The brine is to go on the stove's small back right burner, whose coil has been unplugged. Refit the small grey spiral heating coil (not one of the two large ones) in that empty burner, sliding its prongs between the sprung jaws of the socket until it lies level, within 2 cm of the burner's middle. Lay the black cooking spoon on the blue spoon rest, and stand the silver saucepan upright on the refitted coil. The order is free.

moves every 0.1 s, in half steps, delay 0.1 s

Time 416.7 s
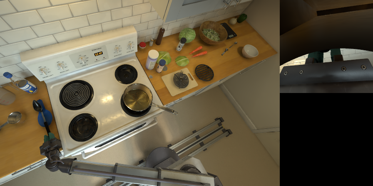C567 R379727268450533580416505445018e428711225

hold
hold
hold
hold
hold
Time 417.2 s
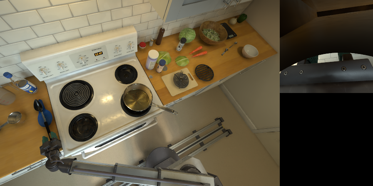C567 R379728268450533580416505445040e428711225

hold
hold
R500496500
R500488500e500486500
R500474500e500472500
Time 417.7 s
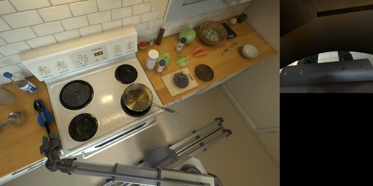C567 R379727268450534580416505445040e428711225

R500460500e500462500
R500446500e501454498
R500438500e503450499
R500440500e503450499
R500442500e501450498
